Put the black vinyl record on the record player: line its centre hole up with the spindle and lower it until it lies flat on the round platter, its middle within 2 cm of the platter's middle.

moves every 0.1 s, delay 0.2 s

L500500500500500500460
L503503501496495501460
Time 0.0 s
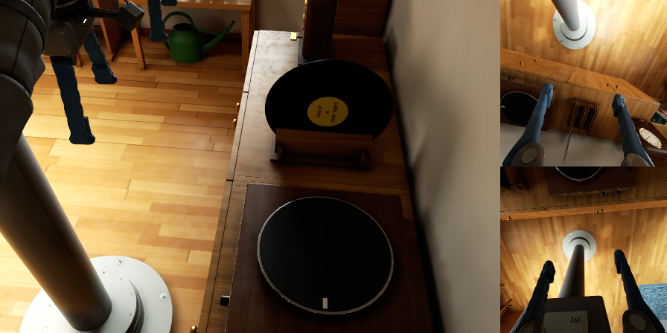C548 R440612381500600500498500400124e437569300 L455618457500600500501500600124e438571537

L509508501490488502460
L515514503482480503500
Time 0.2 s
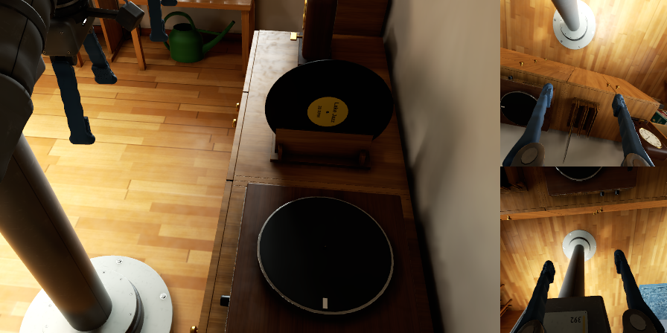C548 R440612381500600500498500400124e437569300 L455618457500600500501500600124e438571537

L520519503477474503460
L523522504473470504465
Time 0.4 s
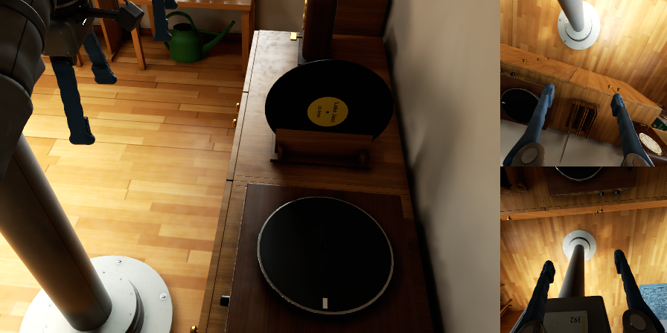C548 R440612381500600500498500400124e437569300 L457619457499600494494506600108e437573538

L524523503472468504500
L525524503471467504500
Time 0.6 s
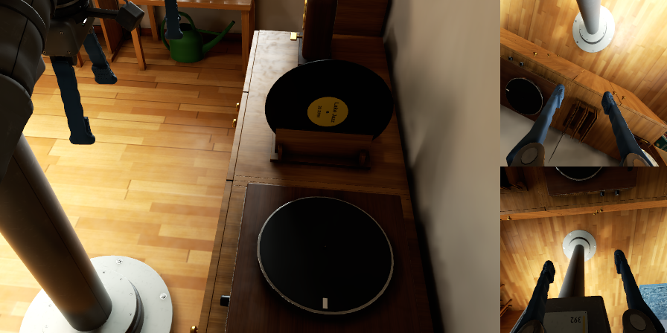C548 R440612381500600500498500400124e437569300 L460622458499598480479519596073e433580544

L524523502471467503500
L524523502471468503500
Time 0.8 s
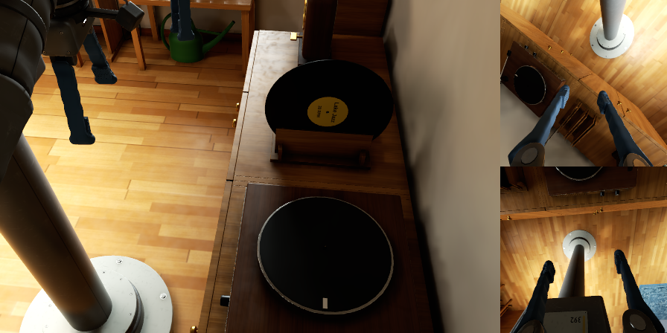C548 R440612381500600500498500400124e436569300 L464626458501594465461533586060e426587550

L524523501470468502500
L524524501470468502500
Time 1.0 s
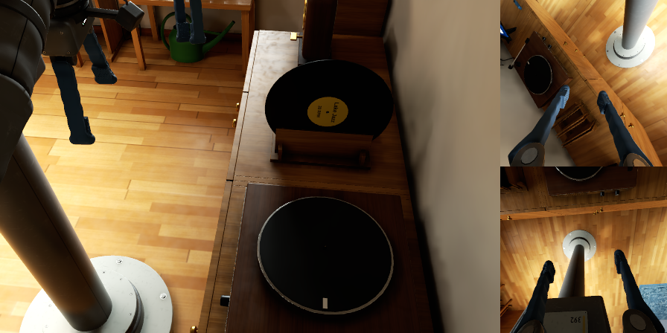C548 R440612381500600500498500400124e436569300 L468630459508587451446545571060e417592555

L523525501470468502500
L523526500469469503500
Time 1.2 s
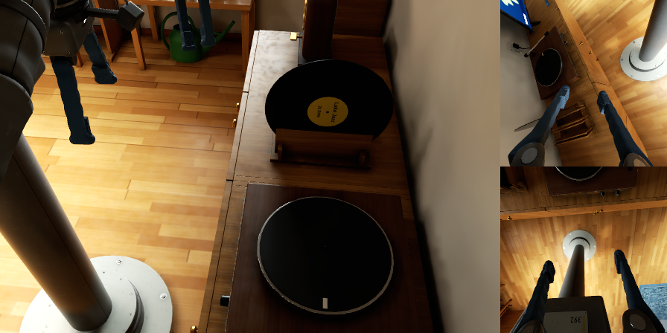C548 R440612381500600500498500400124e436569300 L472634459516578439434554552060e408594559

L523527499469469503500
L523528499469469503500
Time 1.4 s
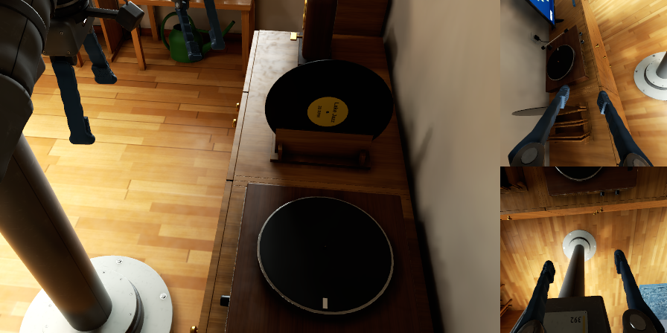C548 R440612381500600500498500400124e437569300 L476638459527567431426560529060e400595561

L522528499469469503500
L520529498468470503500
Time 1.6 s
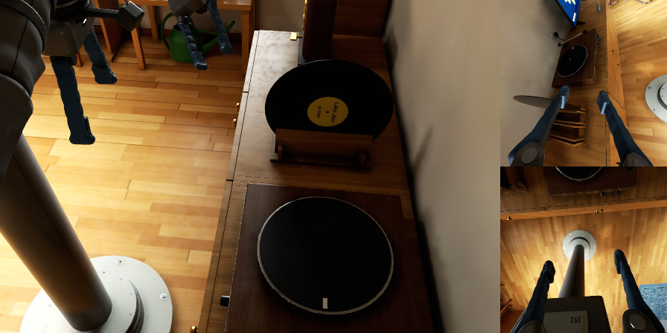C548 R440612381500600500498500400124e437569300 L480643459538555426421562505060e394595562

L520531497468470503500
L519533497468470504500
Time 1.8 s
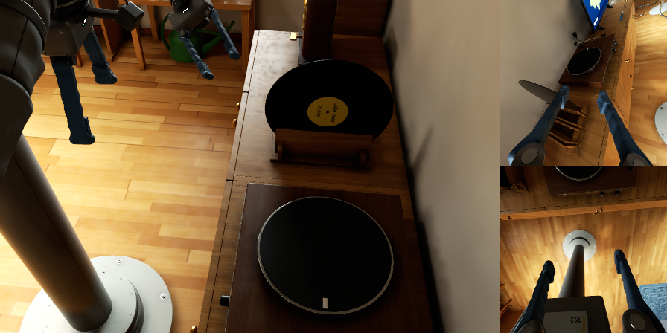C548 R440612381500600500498500400124e437569300 L484647459551542425422559480060e392596562

L519535497468470504500
L518536496468471505500
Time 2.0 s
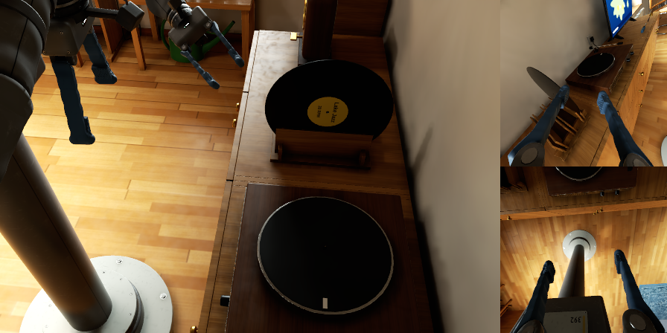C548 R440612381500600500498500400124e437569300 L487652458563530428426551457060e394598562

L517537494468471505500e543553477
L515536493470473505500
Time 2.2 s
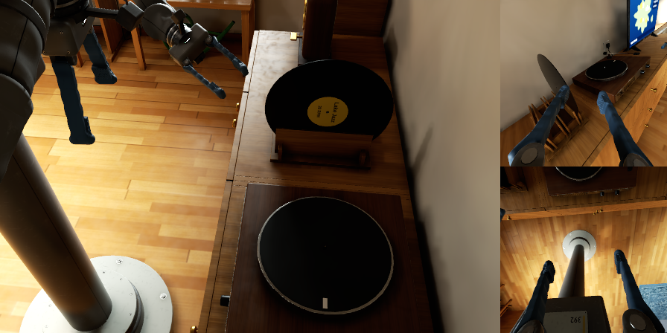C548 R440612381500600500498500400124e437569300 L491658458574519435434540437060e399603561

L512534493473475505500
L508526494480482504500
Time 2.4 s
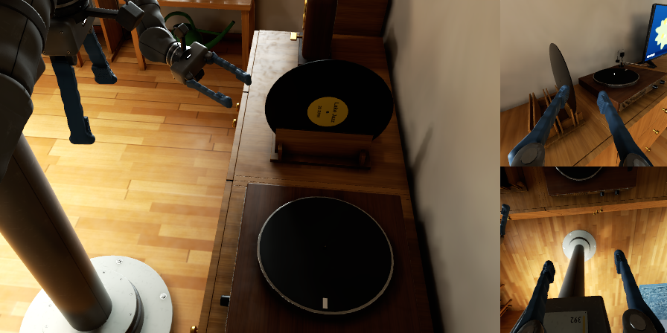C548 R440612381500600500498500400124e437569300 L494664457583510445444524421060e406611558

L504515496488489502500
hold
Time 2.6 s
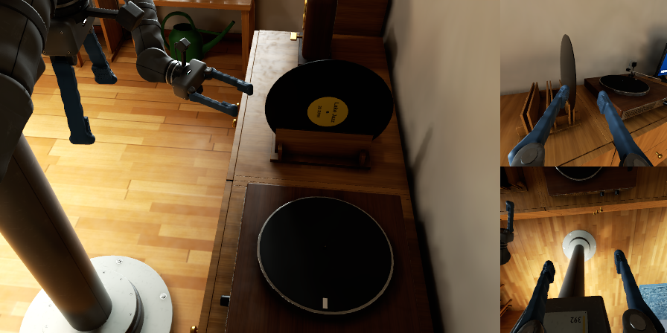C548 R440612381500600500498500400124e437569300 L496669456589505456455510411060e412620553

L500501499
hold
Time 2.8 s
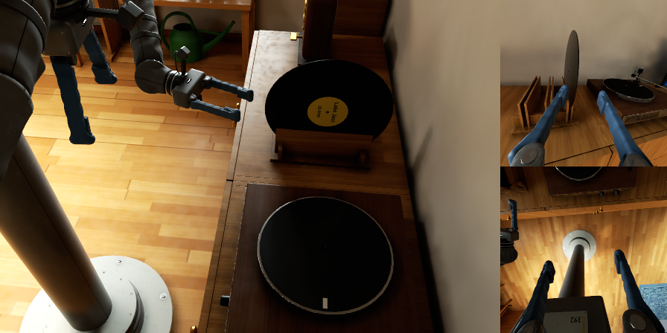C548 R440612381500600500498500400124e437569300 L496672456592503461461504408060e414627550

hold
L500500499
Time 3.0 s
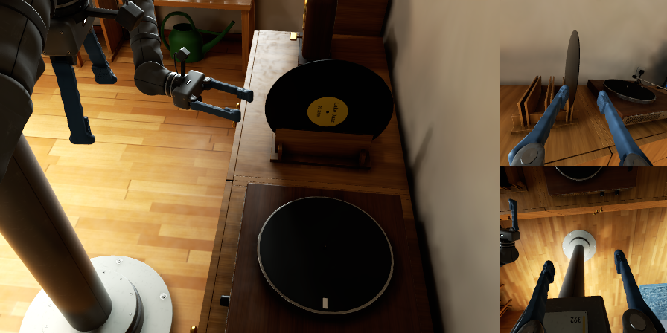C548 R440612381500600500498500400124e437569300 L496672455592503461461503408060e414628549

hold
hold
L501499499
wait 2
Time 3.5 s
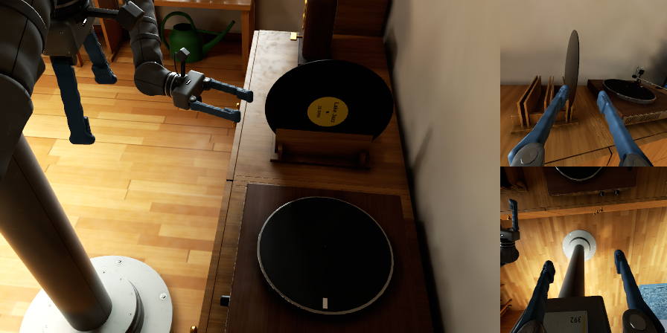C548 R440612381500600500498500400124e437569300 L496672455592503461461503408060e415628549

hold
L508500500500495500466
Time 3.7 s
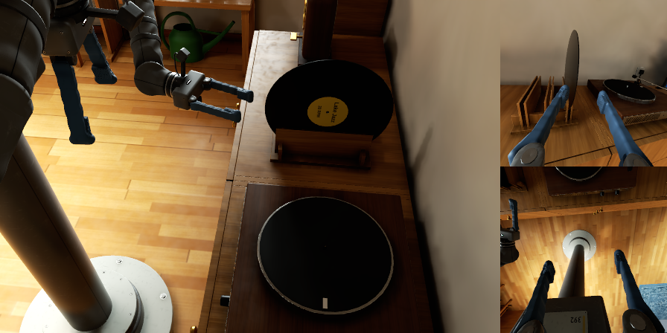C548 R440612381500600500498500400124e437569300 L496672455592503461461503408060e415628549

L515500500500489500500
L522500500500484500500
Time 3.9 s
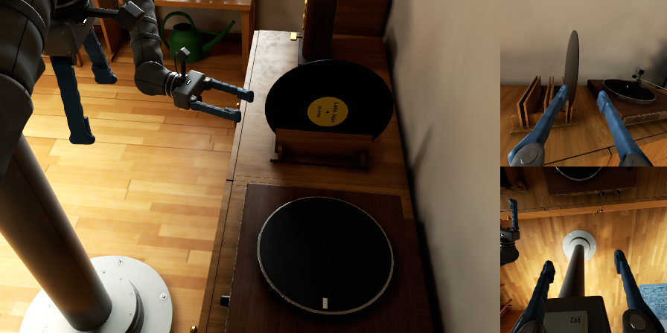C548 R440612381500600500498500400124e437569300 L497672455592503461461503408060e415628549

L523500500501483500500
L524500501501482500500
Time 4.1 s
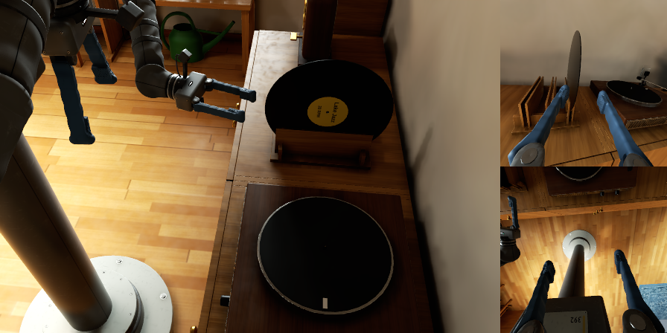C548 R440612381500600500498500400124e437569300 L499672455594503467467503406060e416630548

L523501500501483500500
L522501499500488500500e515518478
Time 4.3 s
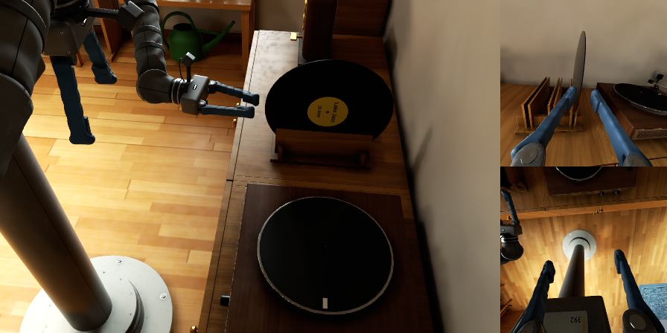C548 R440612381500600500498500400124e437569300 L503672455597503477477504403027e418634544

L519501499
L515500499
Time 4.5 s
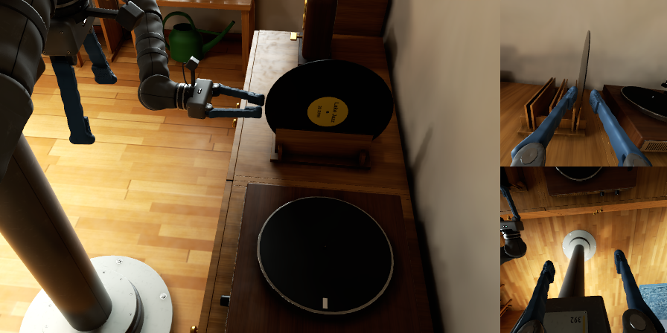C548 R440612381500600500498500400124e437569300 L507672455599503486486504401026e421638540

L509500499500499500500
L505500499
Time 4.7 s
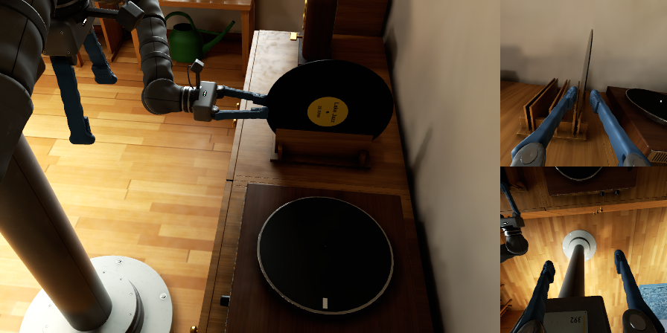C548 R440612381500600500498500400124e437569300 L510672455599502489489504401026e423641537

hold
hold
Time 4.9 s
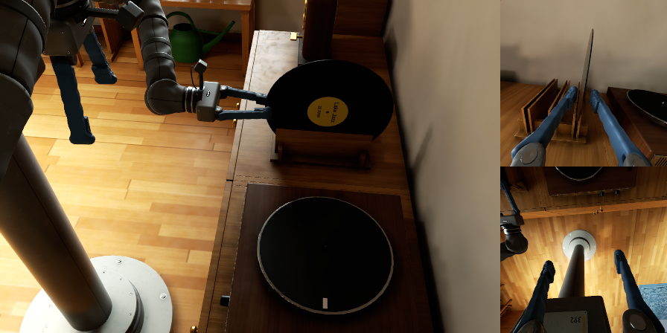C548 R440612381500600500498500400124e437569300 L512672455599503490490504401026e424641536

L500500500500500500474
hold
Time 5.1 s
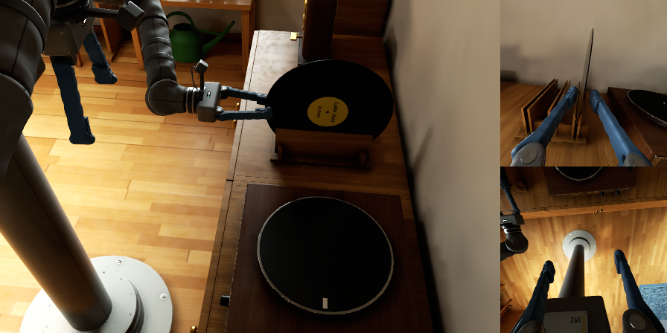C548 R440612381500600500498500400124e437569300 L512672455599503490490504401026e424641536

hold
hold
hold
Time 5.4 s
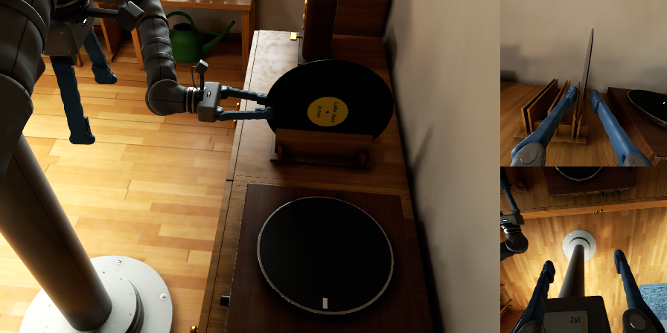C548 R440612381500600500498500400124e437569300 L512672455599503490490504401026e424641536

hold
hold
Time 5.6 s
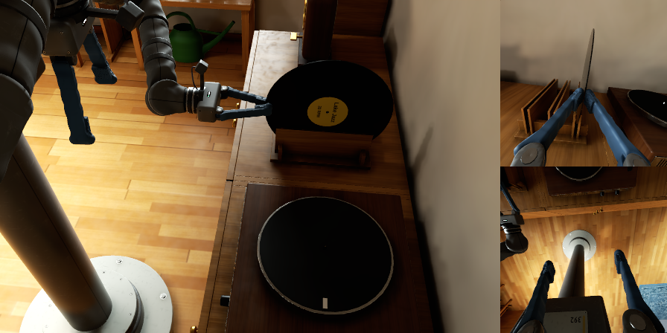C548 R440612381500600500498500400124e437569300 L512672455599503490490504401002e424641536

hold
hold
hold
L499500501
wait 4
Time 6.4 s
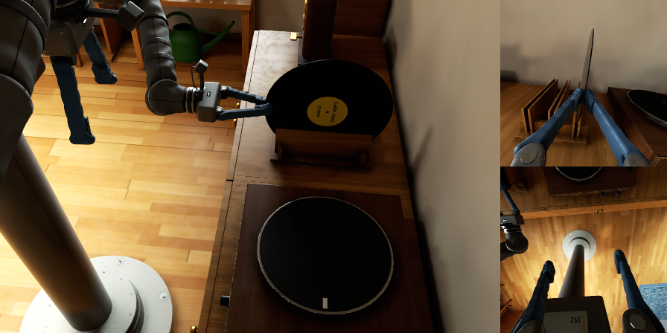C548 R440612381500600500498500400124e437569300 L512672455599502490490504401002e424641536

L500489500
L500476499
L500458498
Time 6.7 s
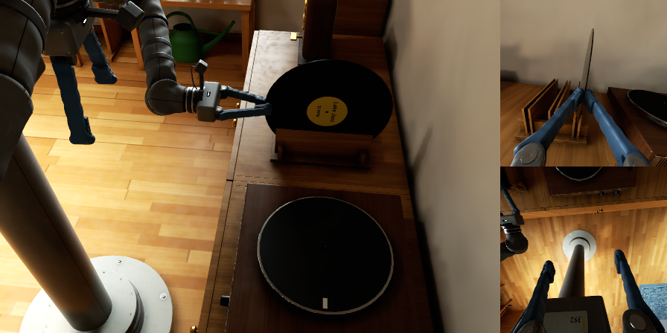C548 R440612381500600500498500400124e437569300 L512672455599502490490504401002e424641536

L500447497
L501438497e507477509
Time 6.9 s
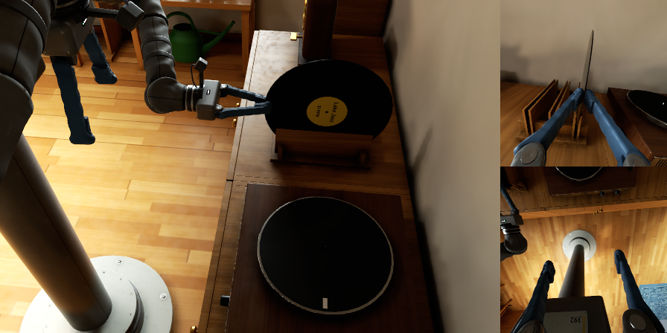C548 R440612381500600500498500400124e437569300 L512670455599503490490504401002e424640537

L500439497499500498500
L500452494493501499500
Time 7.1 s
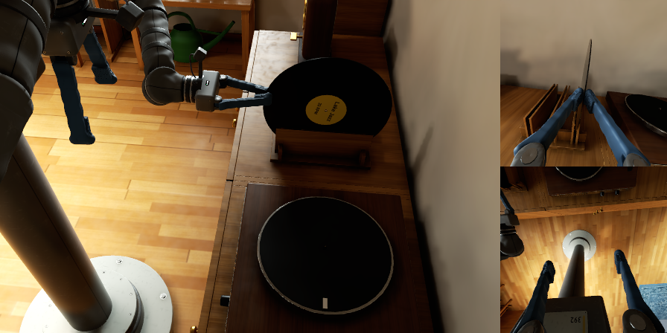C548 R440612381500600500498500400124e437569300 L512661454599503490490504401002e425637538

L499470490486502499500
L498485479477503499500
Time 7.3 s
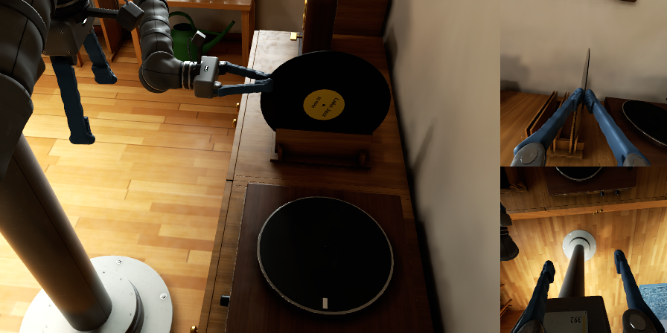C548 R440612381500600500498500400124e437569300 L512651454599503490490504401002e426633540

L496494467470504498500
L494502454465504497500
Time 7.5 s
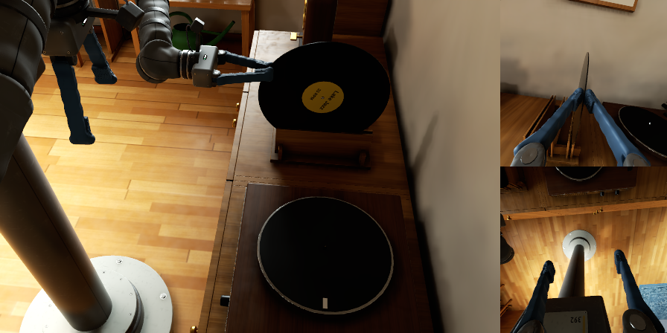C548 R440612381500600500498500400124e437569300 L512645453599503490490499401002e427631540

L493508444463504497500e510548455
L493515436463504497500e509552445
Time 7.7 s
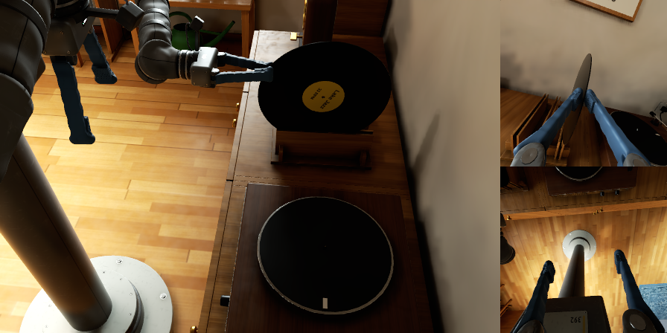C548 R440612381500600500498500400124e437569300 L512643449599501488488485402005e427635538

L493520430463506498500e506552439
L492524427463507499500e501550436
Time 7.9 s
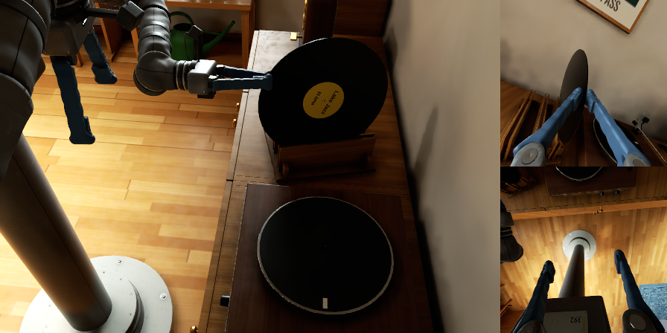C548 R440612381500600500498500400124e437569300 L511644441599496486485466407008e429642531

L491528426463509501500e497545437
L492532428464510503500e495539439
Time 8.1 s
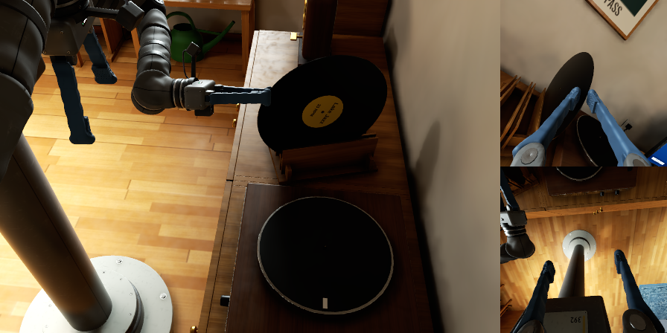C548 R440612381500600500498500400124e437569300 L510647430599491485483449416016e431651522

L493534430465511504500e492533442
L493533437467511505500e491526448
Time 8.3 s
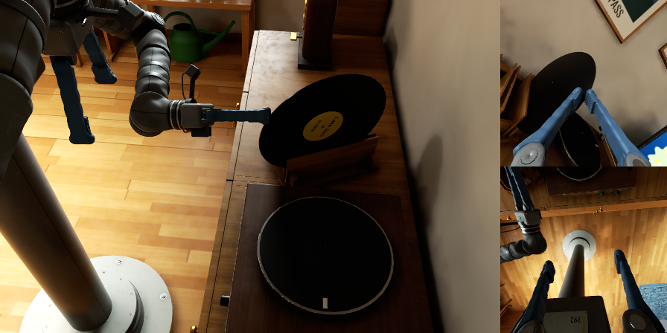C548 R440612381500600500498500400124e437569300 L509651418598487483479433429000e431658511

L495524457477508504500
hold
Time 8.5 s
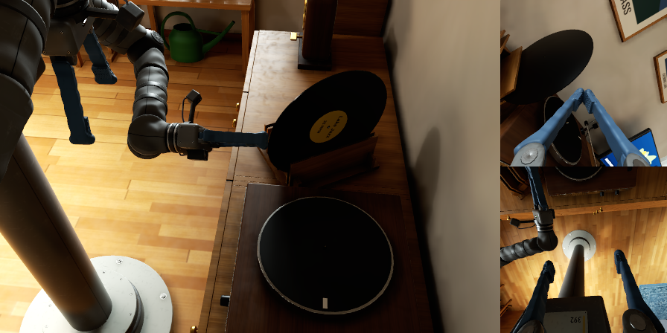C548 R440612381500600500498500400124e437569300 L508656406597485481477420445000e429665501

hold
hold
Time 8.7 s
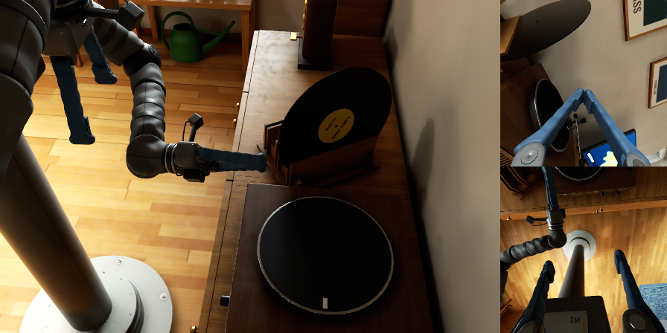C548 R440612381500600500498500400124e437569300 L506661397596484478476411461000e428668493

L500501500
L500500500500500500540
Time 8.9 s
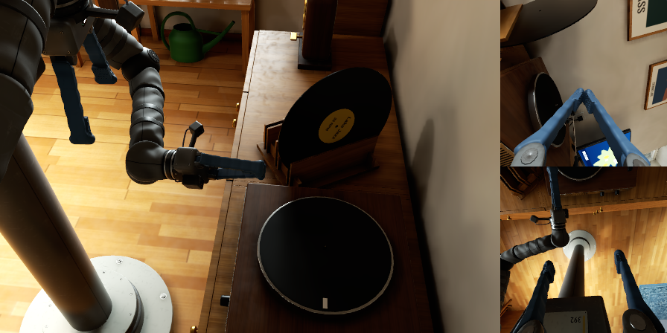C548 R440612381500600500498500400124e437569300 L506662395596483478476410464000e428669492

L503495502506504503540
L506488505513508506540
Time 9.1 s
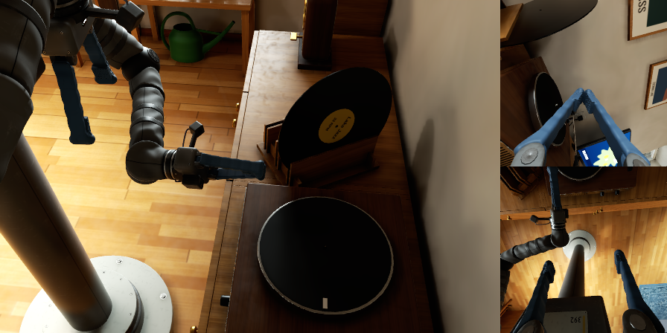C548 R440612381500600500498500400124e437569300 L506662395596484477476410464000e428669492

L510480509522514510540
L511476511528517513530e539442552
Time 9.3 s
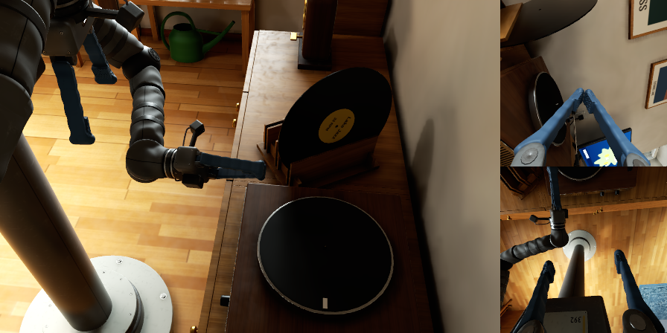C548 R440612381500600500498500400124e437569300 L507662395596486475477410462009e428668492

L512473512532519515500
L512473514534519516500
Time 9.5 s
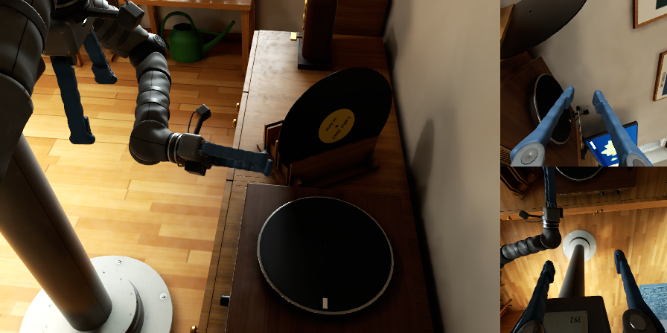C548 R440612381500600500498500400124e437569300 L509659397594495467479415453046e432663499

L513474515535518516500
L513475517535516516500
